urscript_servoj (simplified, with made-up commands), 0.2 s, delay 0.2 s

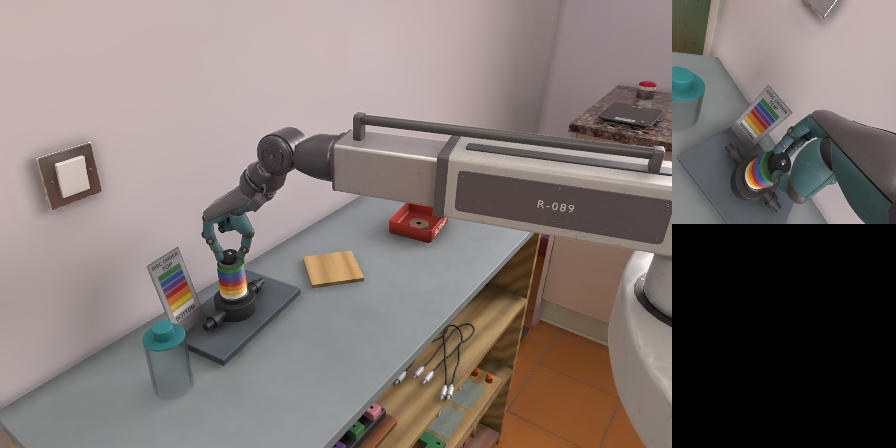R joints 5 89 139 6 -53 -10, 775 -35 1007, 0 0 -100, 100 5 0, 23, tips 10 28 121, 26 61 122, 5 70 124, -8 29 69, -17 30 59. Torso joints 713. Base. Camera 328 713 1535, 27 -83 -48, -95 -31 -1
servoj([0.0918, 1.5615, 0.139, 0.1079, -0.9266, -0.1779])
rq_move(193)
set_thumb([0.010, 0.028, 0.121])
set_index([0.026, 0.061, 0.122])
set_middle([0.005, 0.070, 0.124])
set_ring([-0.008, 0.029, 0.069])
set_little([-0.017, 0.030, 0.059])
set_torso([0.713])
set_base([0.000, 0.000, 0.0000])

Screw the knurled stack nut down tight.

servoj([0.0940, 1.5628, 0.140, 0.1053, -0.9286, -0.1811])
rq_move(139)
set_thumb([0.013, 0.020, 0.121])
set_index([0.024, 0.079, 0.122])
set_middle([0.006, 0.076, 0.124])
set_ring([-0.009, 0.031, 0.077])
set_little([-0.018, 0.031, 0.067])
